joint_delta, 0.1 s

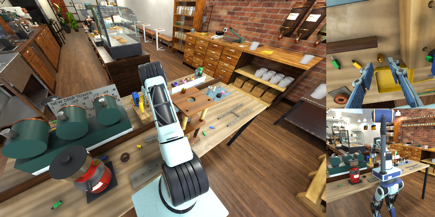R joints 12 59 -9 65 18 46 -36, 695 -180 77, 21 3 -98, -14 99 0, 42. Torso joints 384. Base. Head -32 45. Camera -11 92 723, 60 -37 -71, -52 -85 0

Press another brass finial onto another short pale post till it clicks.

R501526502487502487504500 B500500500
